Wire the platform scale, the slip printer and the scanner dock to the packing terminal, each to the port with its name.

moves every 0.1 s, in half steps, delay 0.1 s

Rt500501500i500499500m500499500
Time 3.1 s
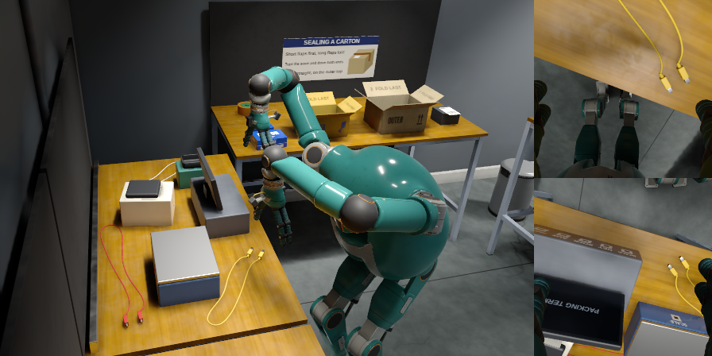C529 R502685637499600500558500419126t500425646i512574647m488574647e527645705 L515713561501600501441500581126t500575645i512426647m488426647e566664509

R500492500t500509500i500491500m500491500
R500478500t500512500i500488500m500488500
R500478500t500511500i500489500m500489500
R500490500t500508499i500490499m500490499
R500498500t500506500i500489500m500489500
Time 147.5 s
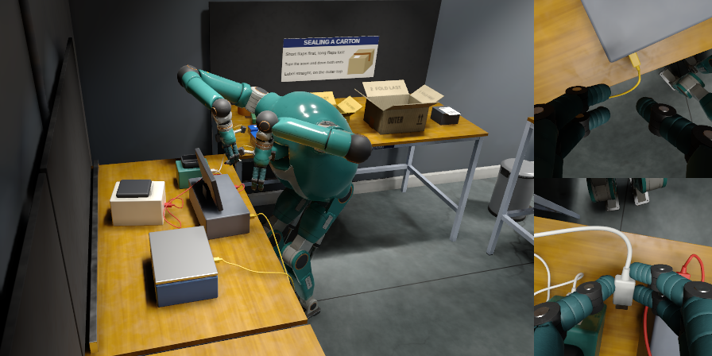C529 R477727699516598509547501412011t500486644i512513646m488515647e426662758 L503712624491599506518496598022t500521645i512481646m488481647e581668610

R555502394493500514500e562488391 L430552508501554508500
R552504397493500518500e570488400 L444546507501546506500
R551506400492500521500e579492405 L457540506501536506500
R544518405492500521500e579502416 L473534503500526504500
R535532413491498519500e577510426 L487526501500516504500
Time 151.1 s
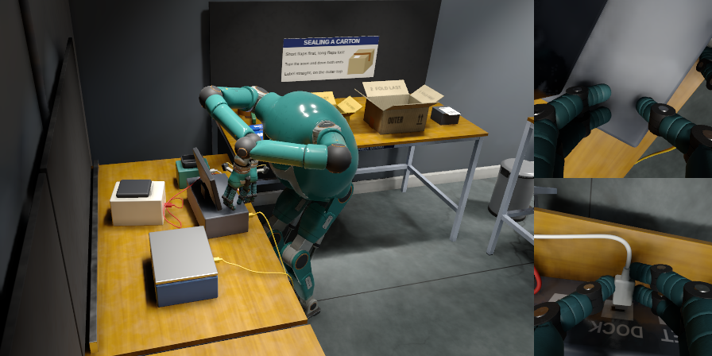C529 R491746658491600500549504413011t500486644i512513646m488514646e454669716 L485733627486598512566500575021t500520646i512481646m488482647e566676607

hold
Lm500488503
hold
hold
Lm500488504
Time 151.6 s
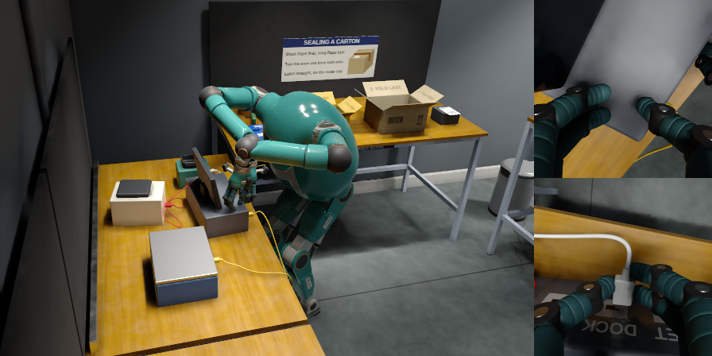C529 R491746658492600501549505413011t500486644i512513646m488514646e454669716 L486733626487598512566500575022t500520646i512481646m488482646e566676607

hold
R498502496 Lm500489505
Lm500489505
hold
hold
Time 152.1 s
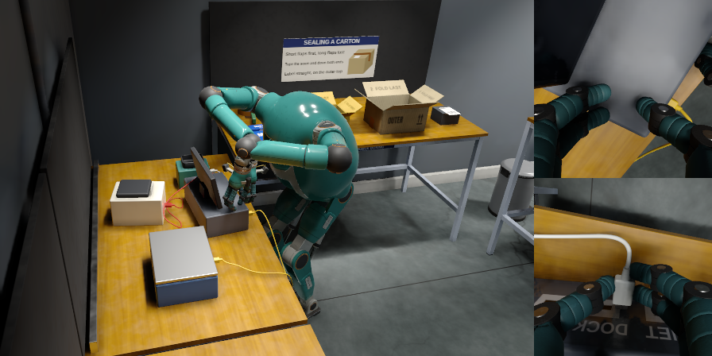C529 R491746658492600501549505413011t500486644i512513646m488514646e454669716 L486733626487598511566500575022t500520646i512481646m488481646e566676607

hold
hold
Lm500488505
hold
hold
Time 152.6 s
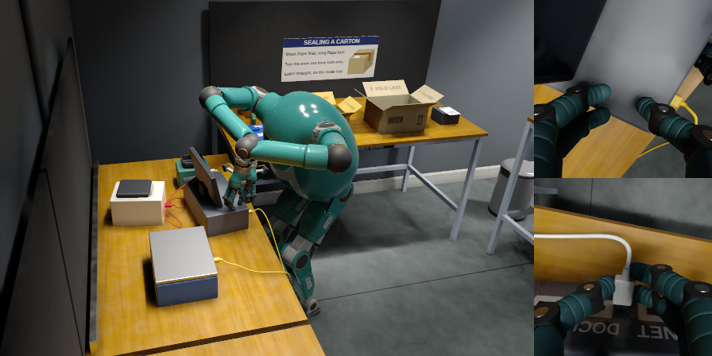C529 R491746658491600501549505413011t500486644i512513646m488514646e454669716 L486733626487598512566500575022t500520646i512481646m488481646e566676607

hold
hold
hold
hold
hold
Lm500490504
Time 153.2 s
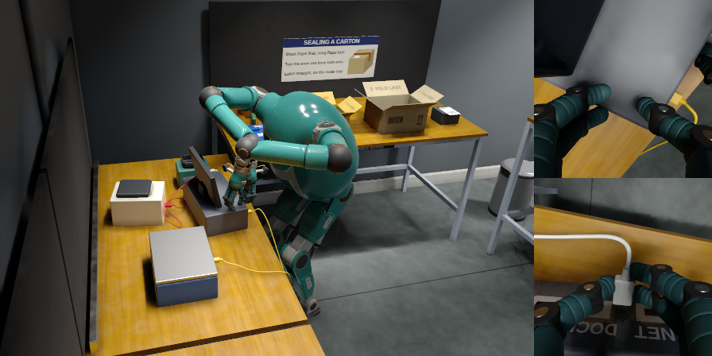C529 R490746657491600501549505413011t500486644i512513646m488514646e454669716 L486733626487598511566500575023t500520646i512481646m488479647e566676607

Lm500491504
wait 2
R491502495t500514494i500490496m500487495 Lm500492503
R484502494t500524488i500482492m500479491
R480502493t500529483i500477489m500474488
R476500489e497496503 Lm500494503
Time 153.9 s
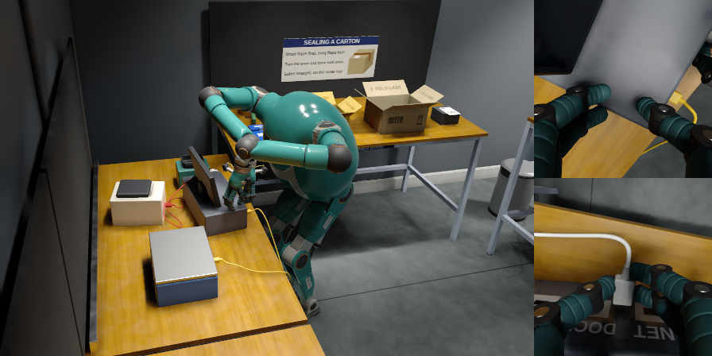C529 R489746657492600501549505413010t500487644i512512646m488514646e453670716 L486733626486598511566500575024t500520646i512481646m488477648e566676607

R470500487 Lm500496502
R465500485t500528483m500474487 Lm500498502
R465502485 Lm500499502
Lm500504500
R476502489 Lm500506499
